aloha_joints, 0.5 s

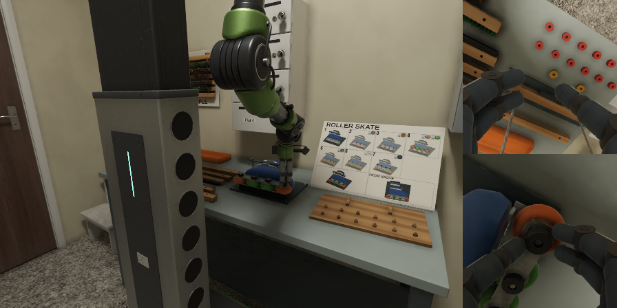R joints -3 -25 93 31 -37 131, 320 -172 86, -1 0 -100, -84 -54 1, 25, tips 0 -22 146, 12 20 146, -12 20 147. L joints 52 -17 121 -35 -84 -121, 219 500 278, 0 0 -100, -40 92 0, 28, tips 0 23 146, 12 -22 146, -12 -22 146. Torso joints 823. Base. Camera -499 -523 426, 79 56 -26, 58 -82 -3
[0.909, -0.288, 2.104, -0.606, -1.458, -2.111, 0.22, 0.000, 0.023, 0.146, 0.012, -0.022, 0.146, -0.012, -0.022, 0.146, -0.059, -0.433, 1.632, 0.547, -0.645, 2.286, 0.20, 0.000, -0.022, 0.146, 0.012, 0.020, 0.146, -0.012, 0.020, 0.147, 0.823, 0.000, 0.000, 0.000]

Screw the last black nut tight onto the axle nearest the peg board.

[0.908, -0.288, 2.104, -0.606, -1.458, -2.111, 0.22, 0.000, 0.023, 0.146, 0.012, -0.023, 0.147, -0.012, -0.022, 0.146, 0.081, -0.274, 1.527, 0.691, -1.435, 1.239, 0.20, 0.000, -0.021, 0.145, 0.012, 0.020, 0.146, -0.012, 0.021, 0.147, 0.823, 0.000, 0.000, 0.000]
